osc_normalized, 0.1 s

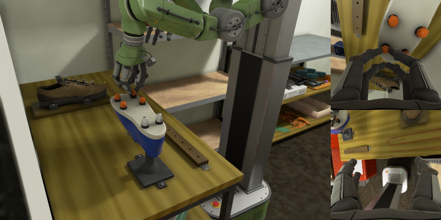R 344 -163 268, 37 32 -87, 0 -94 -34, 126, tips 18 -74 147, 18 74 147, -18 74 147, -18 -74 147. L 592 129 199, 6 -16 -98, 95 32 1, 11, tips 19 12 146, 18 -15 146, -18 -6 143, -18 7 143. Base. Camera 872 878 538, -43 -77 -47, -88 47 2

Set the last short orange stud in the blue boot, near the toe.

[0.000, 0.000, 0.000, 0.000, 0.000, 0.000, -1.00, 0.000, 0.000, 0.000, 0.000, 0.000, 0.000, 0.000, 0.000, 0.000, 0.000, 0.000, 0.000, -0.024, 0.005, -0.001, 0.011, -0.009, -0.320, 1.00, 0.000, 0.000, 0.000, 0.000, 0.000, 0.000, 0.000, 0.000, 0.000, 0.000, 0.000, 0.000, 0.000, 0.000, 0.000]
